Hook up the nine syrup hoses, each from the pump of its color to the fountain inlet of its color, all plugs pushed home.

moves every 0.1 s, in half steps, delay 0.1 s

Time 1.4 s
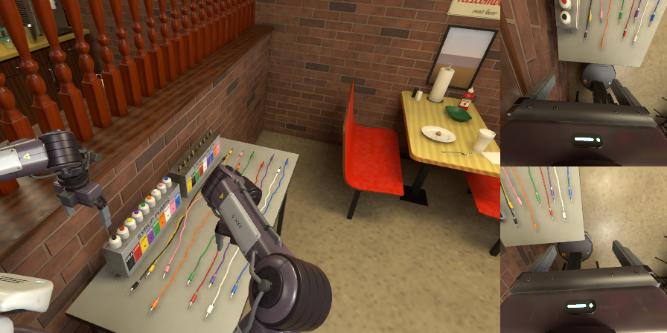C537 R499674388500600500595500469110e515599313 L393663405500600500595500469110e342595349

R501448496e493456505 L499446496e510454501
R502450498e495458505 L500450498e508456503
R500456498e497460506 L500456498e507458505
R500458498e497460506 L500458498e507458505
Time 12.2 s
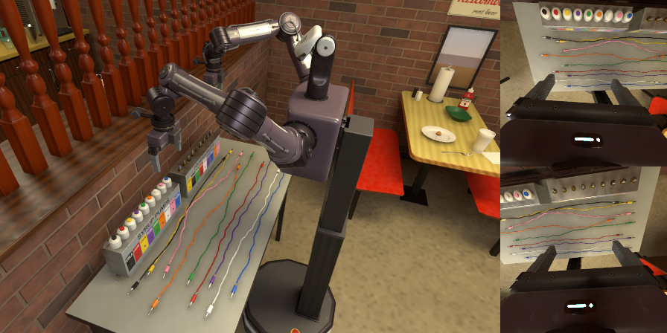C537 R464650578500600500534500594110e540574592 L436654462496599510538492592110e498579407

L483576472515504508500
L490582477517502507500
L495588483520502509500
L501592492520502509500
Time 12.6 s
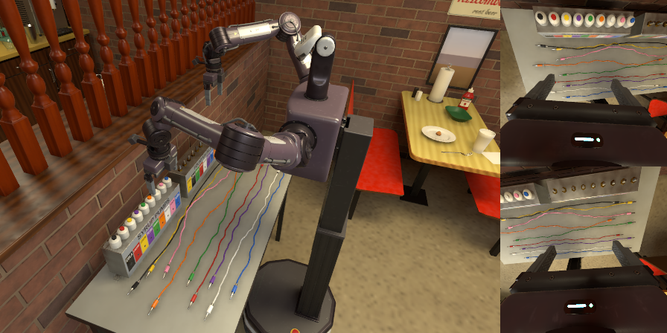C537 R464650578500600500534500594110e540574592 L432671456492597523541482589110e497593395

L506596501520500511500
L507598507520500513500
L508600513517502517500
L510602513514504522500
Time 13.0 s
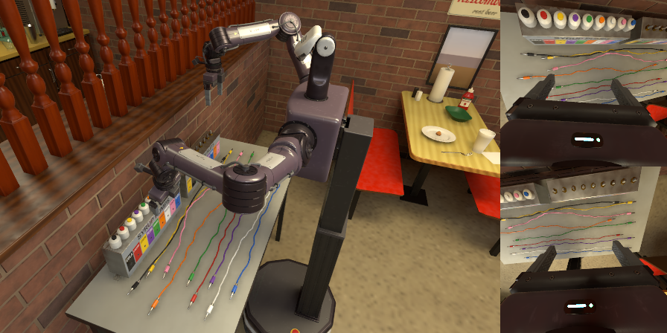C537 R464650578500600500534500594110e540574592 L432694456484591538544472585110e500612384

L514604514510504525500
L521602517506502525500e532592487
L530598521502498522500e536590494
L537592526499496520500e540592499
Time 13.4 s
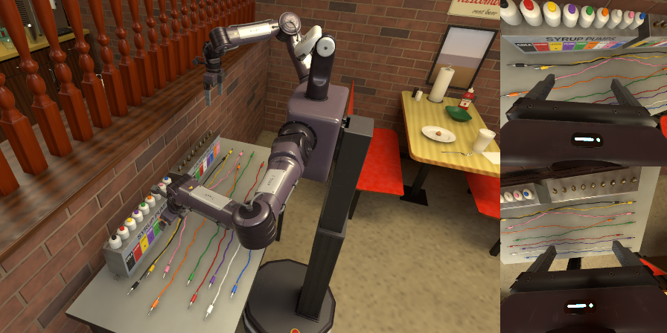C537 R464650578500600500534500594110e540574592 L435717460470584544550475583110e507635379

L538578532499496518500e546594507
L534566533499494516500e549594514
L518548534499494518500e548588520
L498534527501492520500e549582526
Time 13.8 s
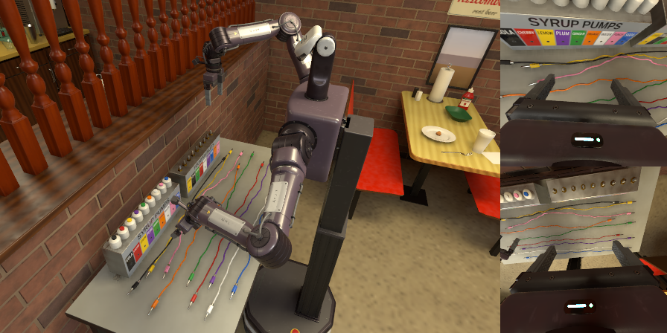C537 R465650578500600500534500594110e540574592 L442734467457580542550482585110e517655380

L484524515501490520500e550574530
L481522505499488518500e546566533
L482522499497486517500e544560535
L487520496496488513500e540554536
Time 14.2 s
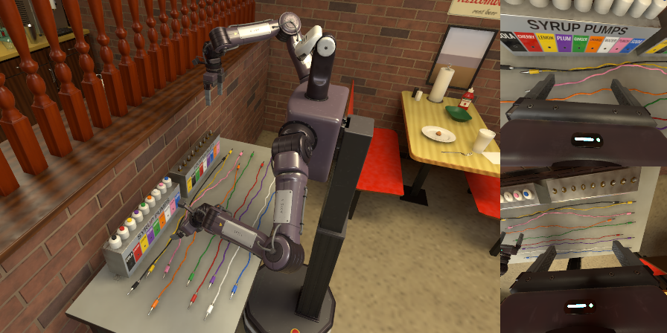C537 R464650578500600500534500594110e540574592 L438740470443573538545489589110e528671386

L495522493495488509500e538546536
L499522492493488507500e534538535
L503522493493490505500e530534534
L505520493494490503500e525528528
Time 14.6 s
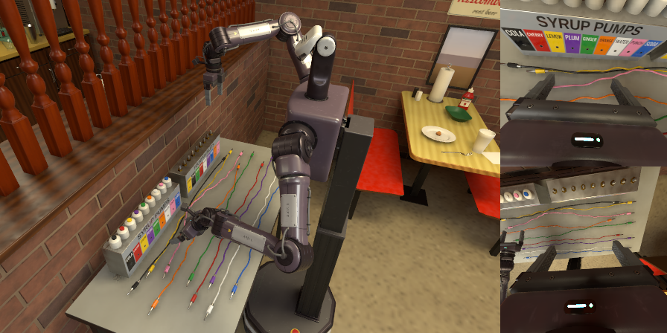C537 R464650578500600500534500594110e540574592 L437745468435570530538496593110e537680393

L505516493494492501500e520522525
L505512493494494501500e516518522
L505508495496496501500e511512514
L506506497e506508509
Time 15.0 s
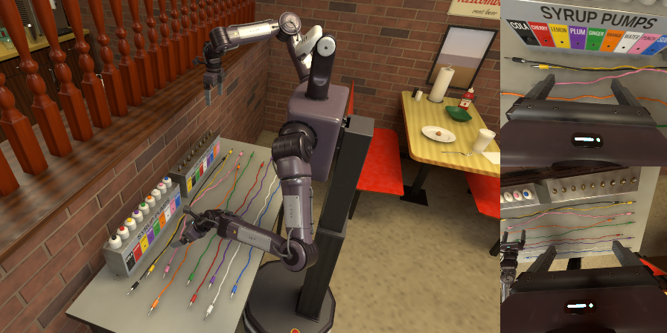C537 R464650578500600500534500594110e540574592 L438749467433571523533500595110e542685399

L504502499500498500500e501504506
hold
hold
hold
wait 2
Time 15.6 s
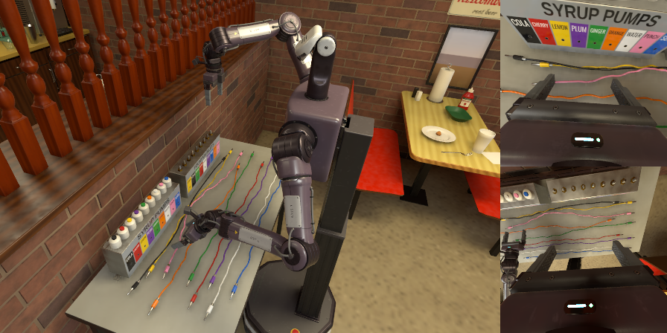C537 R464650578500600500534500594110e540574592 L438750466433571522532500595110e543686400

L502496502
hold
L504496501
hold
L502498500
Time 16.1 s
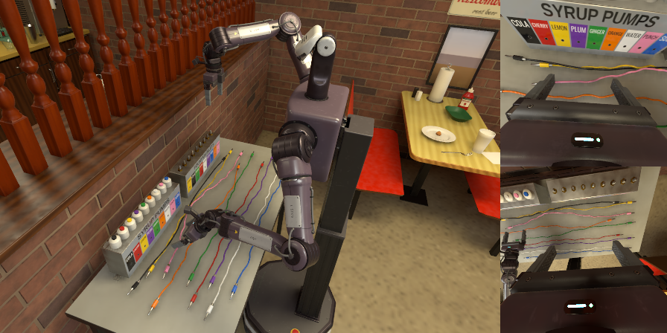C537 R464650578500600500534500594110e540574592 L438749467433571522532500595110e543686400

hold
R502502500
R502506500500498500500
R502516498
R501526496502496500500
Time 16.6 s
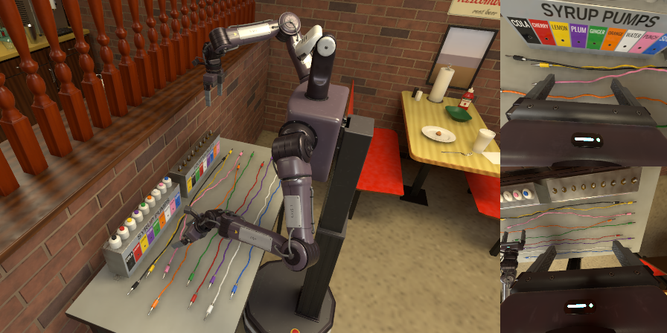C537 R464651578500600500533500594110e539574592 L438749466433571522532500595110e543686400

R501536492502494498500e477524508
R498546488502492498500e470532513
R498554488502490500500e470536517
R499562484502488500500e470540517
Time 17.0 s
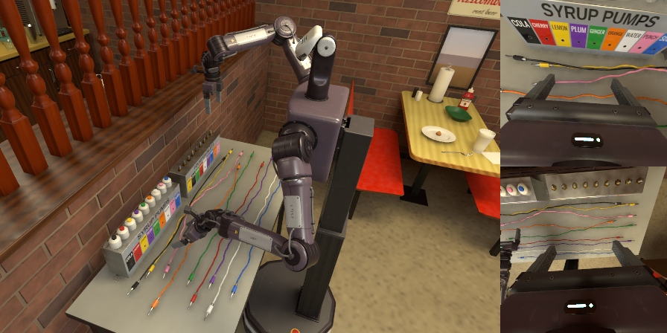C537 R463660576502600502528498596110e535579595 L438749466433571522532500595110e543686399

R501568480500488500500e466546518
R502572475500488500500e467552520
R504576473500486502500e467560522
R507578470499486504500e469568523
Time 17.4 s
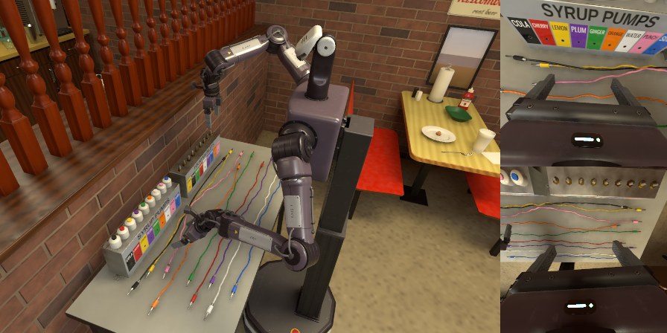C537 R463676571502600503519497598110e529588599 L438749466433571522532500595110e543686399

R509580466499488504500e473572523
R510580464497488507500e475578520
R510578462495488507500e481582521
R512574462495490509500e487584520
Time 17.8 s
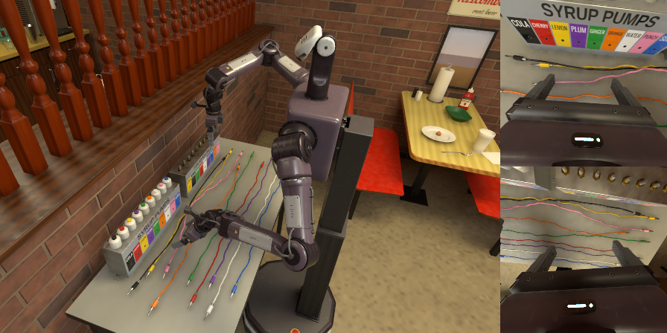C537 R464694563498600501509499600110e523604604 L438749466433571522532500595110e543686399

R514572461496492511500e493588519
R516566463494496513500e501590518
R517560467494498513500e507592517
R517554471494500513500e512590512
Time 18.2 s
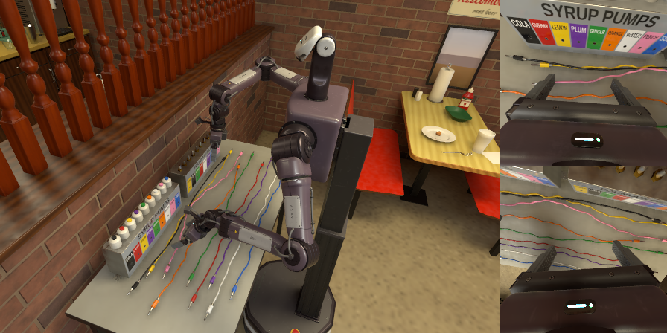C537 R467710554490599497504503600110e522623609 L438749466433571522532500595110e543686399

R518550475496502515500e520590511
R517546481496504515500e526586508
R516542487496508515500e531580505
R517536493498510514500e535576504
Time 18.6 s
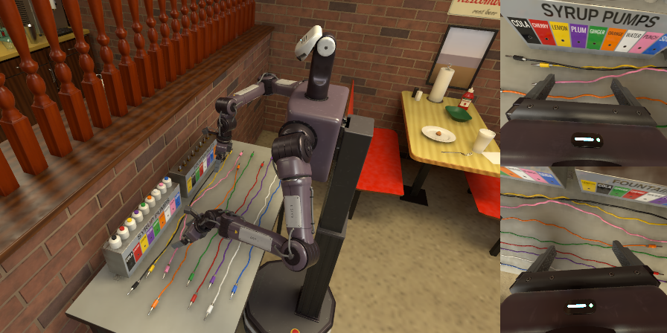C537 R470721549480598495506507600110e526643611 L438749466433571522532500595110e543686399

R518532499500510514500e539572502
R519528507502512512500e543566501
R520524511502512512500e544558499
R521522515504514512500e542550499
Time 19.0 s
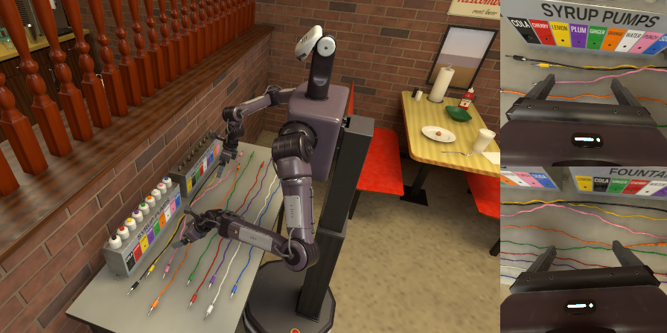C537 R473728550470595498514507599110e535659612 L438749466433571522532500595110e543686399

R521520519506514509500e540544497
R520516521506512509500e542538497
R520514523505512507500e540534497
R520512523507510505500e534528496
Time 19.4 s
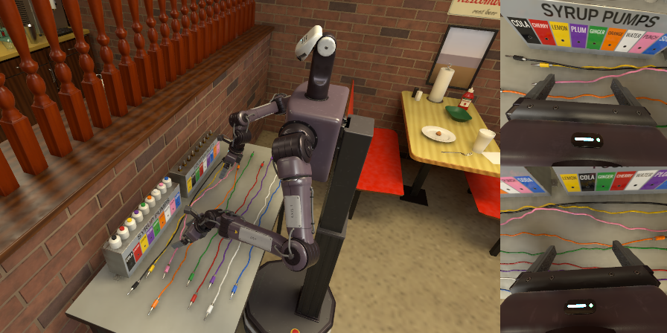C537 R477732554463593504523505597110e545668611 L438749466433571522532500595110e543686399

R517508519507508505500e528522495
R515506518505508505500e526518498
R513506516505508503500e522514498
R510502513505506503500e516510497
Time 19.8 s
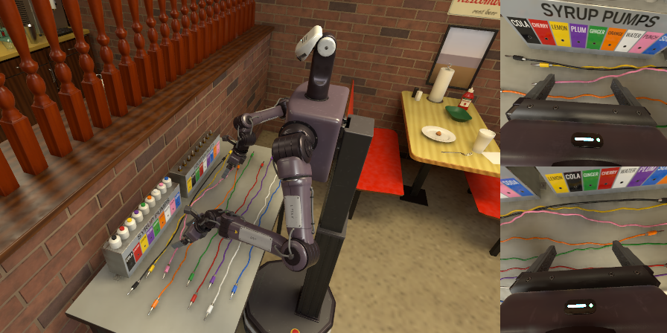C537 R481734558461591511530501595110e552674611 L438749466433571522532500595110e543686400

R509500507e510506498
hold
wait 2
R502500500
R502500502500500500460
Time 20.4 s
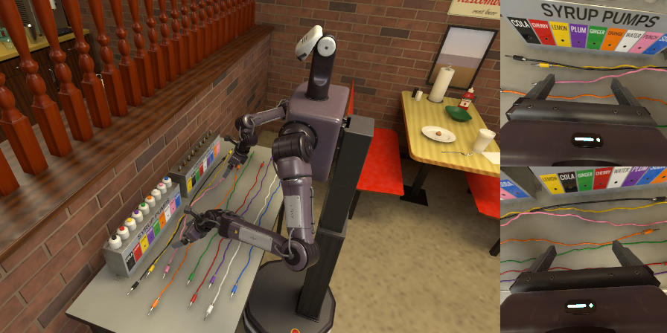C537 R482734559460591513531500595110e554675611 L438749466433571522532500595110e543686400

R501504518501500504460
R501508540504500510460
R502516561504500512500
R500520575502500512500
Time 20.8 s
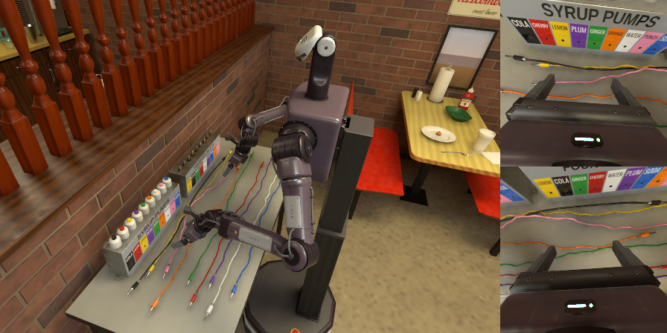C537 R482736565457589515532499595109e559673614 L438749466433571522532500595110e543686400

R497526582502500514460
R498532584504500513460
R497536580504500512461
R498536571504500512500
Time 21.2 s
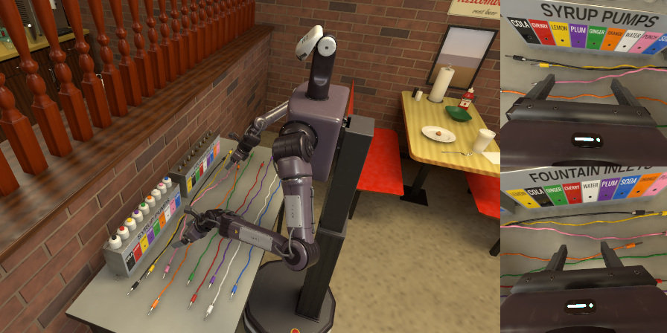C537 R481743583449584518532500595057e573662622 L438749467433571522532500595110e543686400

R499530553504500513500
R500524535504500513500
R501514516
R503504506
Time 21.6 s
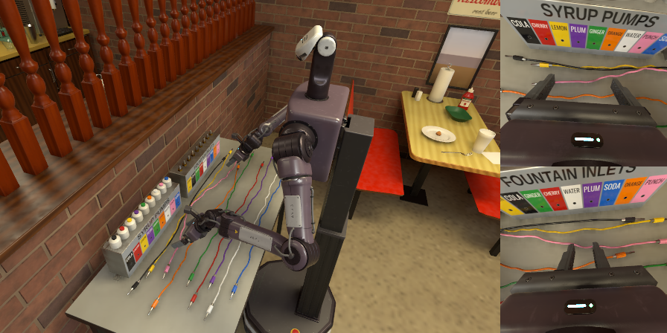C537 R481749594442579520532500595034e578659623 L438749467433571522532500595110e543686400

hold
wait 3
R502498498
R504496497
hold
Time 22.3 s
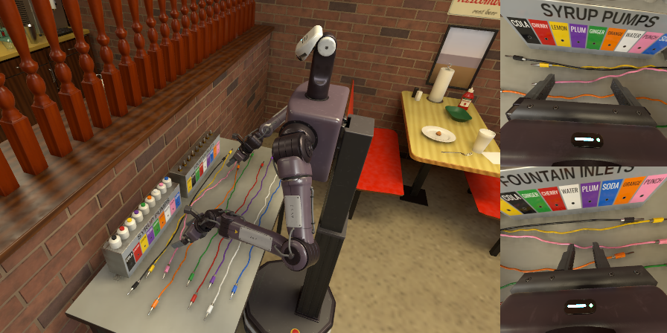C537 R481749594442579520532500595034e578659623 L438749467433571522532500595110e543686400

hold
hold
R505490507496512503493 L501490496502488498460
R507480519494526503500 L500482490505474495460
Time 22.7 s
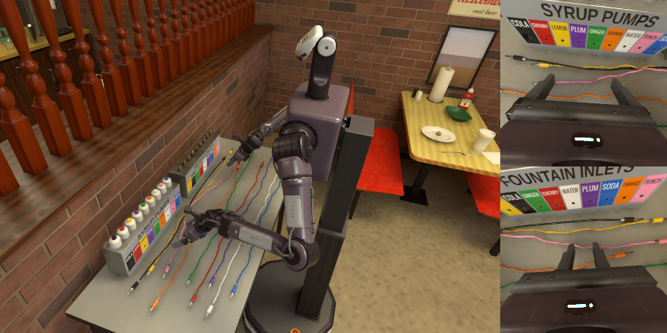C537 R481749594442579520533500594034e579659623 L438749466433571522531500595110e543686400

R508480535494534501500e497490505 L493482483505468493460
R506486550494536499500 L484486476505466493460
R506494560492536499500 L475492472505464493460
R504500562492536501500 L471498470507464493460
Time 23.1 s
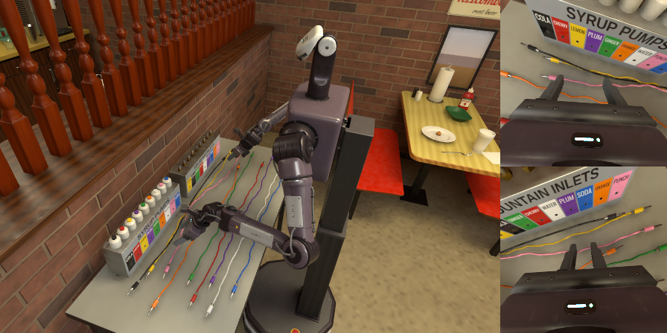C537 R482745603448580530556505583027e579657624 L435746462433574508506495600070e545690404

R504502562494538501500 L473502472507464493460
R504502560494538501500 L473504472505464493468
R502504561492536501500 L471506472505464493500
R500506561492536501500 L471510472507464493500
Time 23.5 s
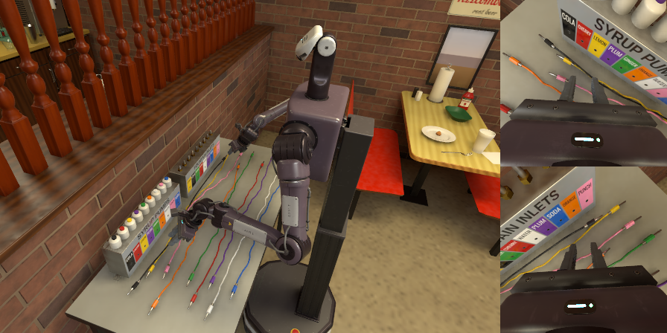C537 R483746617457581540577510563027e579658624 L429746456437578493478491597027e541695412

R500508561494536501500 L471512474507464493500
R502510561494536501500 L471512474505464493500
R502512561492536501500 L473514474505464493500
R500514561492538501500e470520491 L473518474505464493500
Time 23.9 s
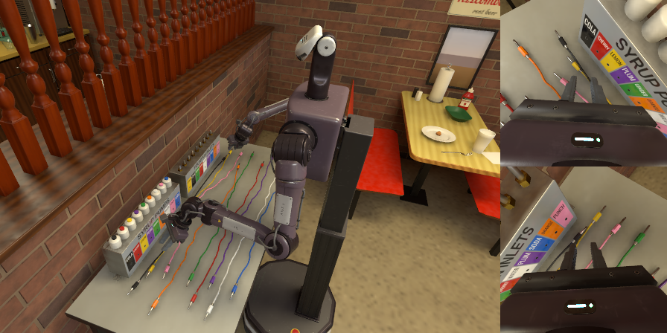C537 R483749631468583545591514539027e576661622 L422749451445581481452488587027e532698419

R500516559494538499500 L474520476507464493500
R497518557494536501500 L474520478507464493500
R497522555492536501500 L476524480505464493500
R499524555492536501500 L479526481505464493500
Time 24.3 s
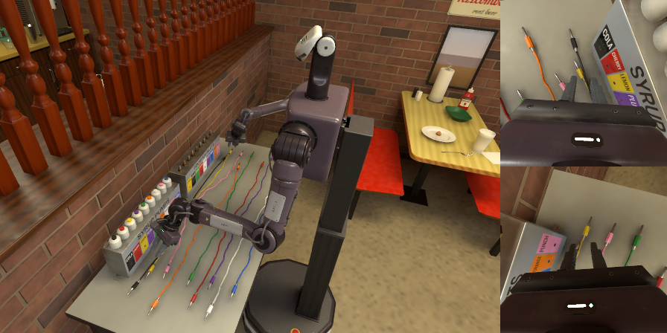C537 R482753644481586548598516511027e570666620 L416754446457585471429488570027e522700426

R498526547494536501500 L483528485507466493500
R496528539494536501500 L488528490507466493500
R498528523494536501500e456534465 L493524493505464493500
R498520511494534501500e463536461 L497516496505466495500
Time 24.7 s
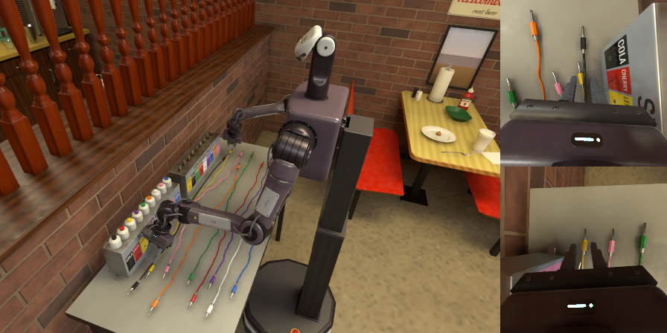C537 R481760655494588546597516482027e561671615 L412761444471589465413490548027e512700434

R502512500496520501500e478524475 L502506498504480497500
hold
L504498497
L502498498500500500500
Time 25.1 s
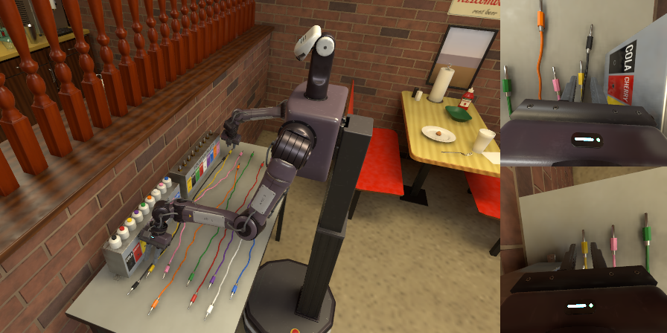C537 R481762655499590544594516470027e557676611 L412762444477590463407491536027e507698438

hold
hold
hold
R502498498 L502500498
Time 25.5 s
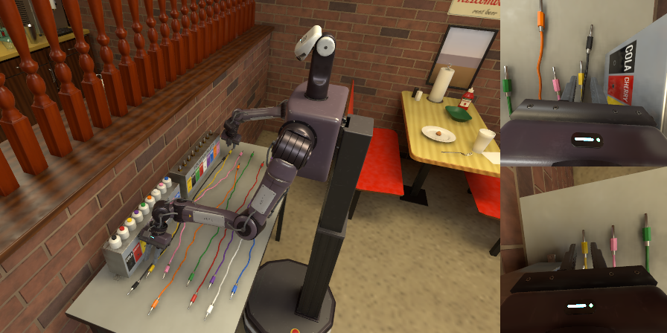C537 R481762655499590544594516470027e557676611 L411762444477590463407491536027e507698438

L501500496
R502498498
L502500498
hold
hold
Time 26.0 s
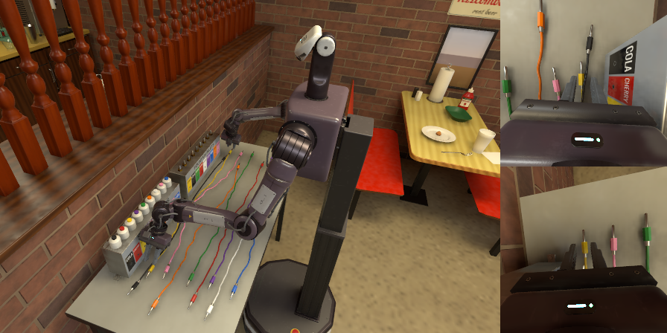C537 R481762655499590544594516470027e557676611 L411763443477590463407491536027e507698438

L499502482500498498489
L496506466499496496500
L493508461499494494500
L494512463499494494500
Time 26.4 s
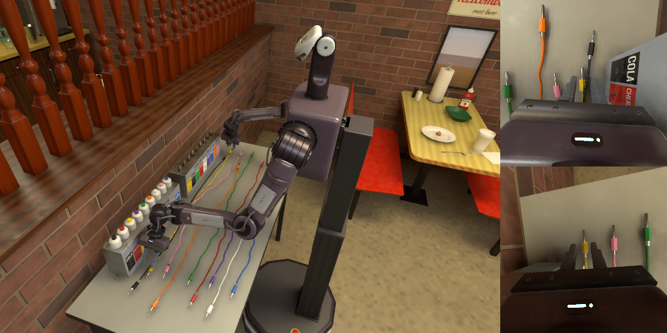C537 R481762655499590544594516470027e557676611 L411764439480590462406494534025e506698438

L497520470499494494500
L501530482497494494500
L499528492497494496500
L501524496499496496500
